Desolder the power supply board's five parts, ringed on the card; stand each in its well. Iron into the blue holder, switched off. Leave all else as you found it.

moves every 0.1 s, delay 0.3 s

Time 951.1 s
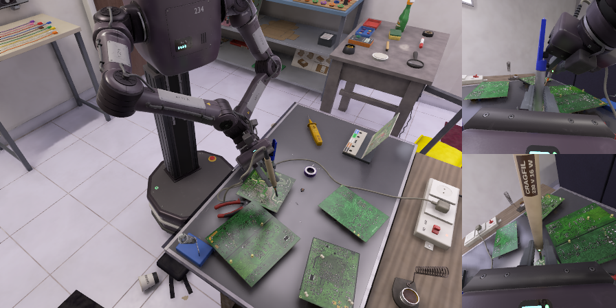C544 R531672393556556439418530451017e431594398 L532680416539495408408500461018e536649536

R496490500 L500494500
R493490502495496502500 L501498501497500501500
R490495505496491501500 L502504503497500502500
R489499510498489500500 L501508504497500504500
R489502515500489500500 L501510505497500505500
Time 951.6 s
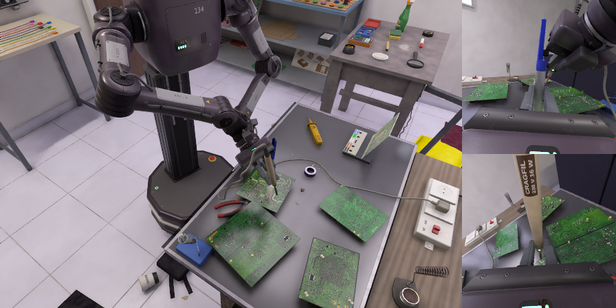C544 R531669393556555438418528450017e429592397 L531678415539492408408499461018e536649536

R493510523500493500500 L501508505498500504500
R498516529 L501507504498500503500
R499516528 L501504503
R498511521 L501502502499500501500
R497508514
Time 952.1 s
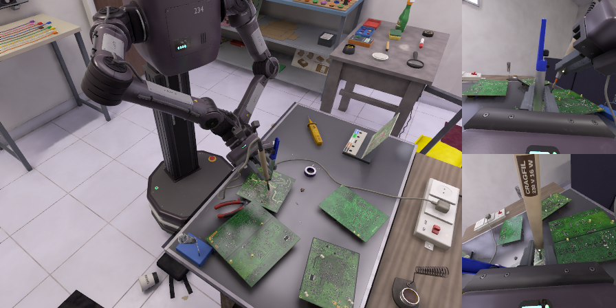C544 R526670399565554447427526437017e428585396 L532681416539489409408491462018e534650536

R497505510
R498502505
hold
hold
hold
